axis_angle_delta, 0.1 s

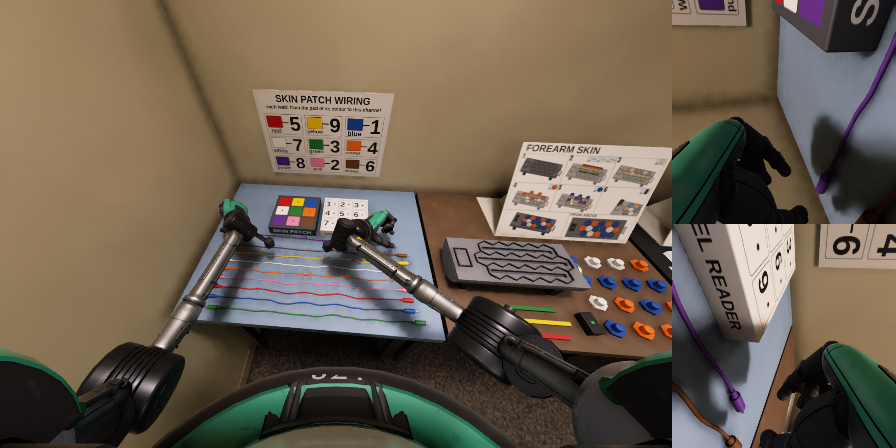R 506 -169 56, -7 -77 -64, 99 -13 4, 21, tips 15 19 125, 15 66 126, 6 44 74, -10 40 66, -21 39 60. L 569 363 49, 13 75 -65, -99 13 -5, 21, tips 15 -19 125, 15 -66 126, 6 -43 74, -10 -40 66, -21 -39 60. Base. Head 0 49. Camera 90 1 617, 64 0 -77, 0 -100 0

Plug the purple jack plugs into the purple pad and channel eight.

right position: -0.1 0.0 -1.9; rotation: -0.35 -0.49 0.80 0.3; gripper: 1.0; thumb: 0.0 1.1 0.0; index: 0.0 -0.3 0.0; middle: 0.0 0.0 0.1; ring: 0.1 0.0 0.1; little: 0.0 0.0 0.1
left position: 0.0 0.0 -1.1; rotation: -0.55 0.62 0.57 0.1; gripper: 1.0; thumb: 0.0 -1.1 0.0; index: 0.0 0.2 0.0; middle: 0.0 -0.1 0.1; ring: 0.0 0.0 0.0; little: 0.0 0.1 0.0
base: 0.0 0.0 0.0
head: 0.0 -0.1
